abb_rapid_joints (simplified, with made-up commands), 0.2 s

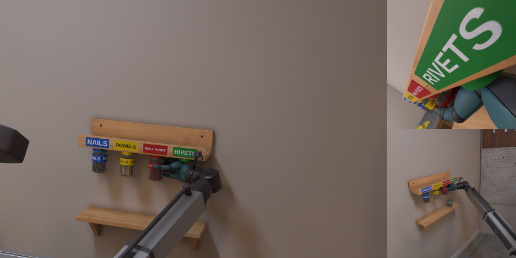R joints 21 115 263 87 -84 25, 755 -31 1131, -15 99 0, 99 15 0, 53, tips 15 10 123, 21 78 123, 4 79 123, -13 79 120, -28 76 107. Torso joints 302. Base. Camera -980 -524 1588, 96 20 -17, 22 -97 7
MoveAbsJ [21.5,115.1,262.9,87.0,-84.1,25.3], v10, fine, tool0;
g_MoveTo 53.4;
Set_thumb [15.4,10.1,123.1];
Set_index [21.0,78.4,122.9];
Set_middle [4.3,78.6,123.0];
Set_ring [-12.5,79.2,119.6];
Set_little [-27.9,76.4,107.4];
Set_torso [302.0];
Set_base [0.0,0.0,0.0];

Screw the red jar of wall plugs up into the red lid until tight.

MoveAbsJ [21.5,115.9,239.8,84.0,-78.3,26.6], v500, fine, tool0;
g_MoveTo 55.1;
Set_thumb [15.4,8.6,123.1];
Set_index [21.0,79.8,122.9];
Set_middle [4.3,80.0,123.0];
Set_ring [-12.6,81.2,119.6];
Set_little [-27.9,78.9,107.4];
Set_base [0.2,-0.1,0.0];
